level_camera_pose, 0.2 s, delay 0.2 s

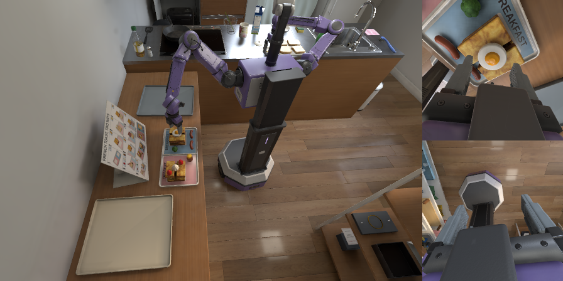R 457 766 1403, 0 100 0, 97 0 25, 94. L -195 935 784, 0 100 0, -75 0 66, 66. Base. Camera 1044, 2 80 60, 100 -2 0
R614691601500600500597500525094 L451734446500600500425500566066 B500500500

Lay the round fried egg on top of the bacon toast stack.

L451713446500600500425500566094
